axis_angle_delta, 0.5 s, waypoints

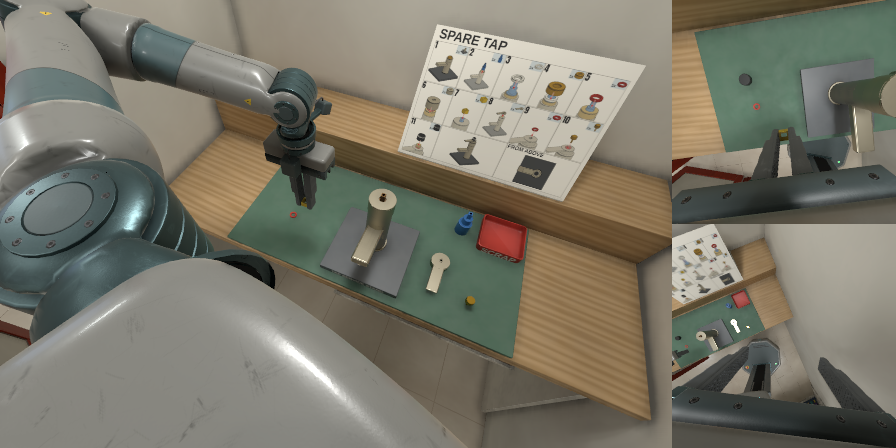R 463 -182 776, 4 -13 -99, -22 -97 12, 128. L 372 408 163, 0 0 -100, 34 -94 0, 16. Base. Head 44 56. Camera 105 52 716, 40 39 -83, 70 -72 0

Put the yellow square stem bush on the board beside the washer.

right position: 0.0 0.1 0.0; rotation: -0.45 0.89 -0.11 0.1
left position: -4.1 5.8 -11.0; rotation: 0.97 -0.23 0.02 0.5; gripper: 1.1
base: 0.0 0.0 0.0
head: -0.1 0.0
